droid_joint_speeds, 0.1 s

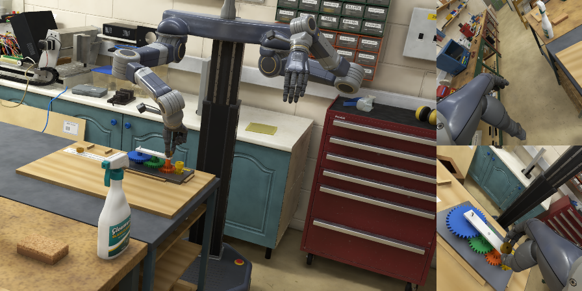R joints 13 84 -99 56 115 -107 -137, 457 -94 100, 0 0 -100, -100 -3 0, 22, tips 15 29 124, 24 66 126, 6 65 125, -10 40 65, -21 39 59. L joints 66 93 -49 109 81 -100 38, 447 278 360, 0 0 -100, -100 0 0, 96, tips 15 12 123, 21 -106 124, 4 -106 125, -13 -107 122, -28 -104 102. Torso joints 651. Base. Camera 2034 261 724, -93 -11 -34, -16 98 11

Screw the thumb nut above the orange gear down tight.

[0.70, -0.17, 0.28, 0.49, 0.23, 0.76, 1.70, 0.93, -0.002, 0.014, -0.001, 0.000, 0.000, 0.000, 0.000, 0.000, 0.000, 0.000, 0.000, 0.000, 0.000, 0.000, 0.000, 0.01, -0.01, 0.00, 0.01, 0.00, 0.00, 0.00, 0.00, 0.000, 0.000, 0.000, 0.000, 0.000, 0.000, 0.000, 0.000, 0.000, 0.000, 0.000, 0.000, 0.000, 0.000, 0.000, 0.001, 0.000, 0.000, 0.00]
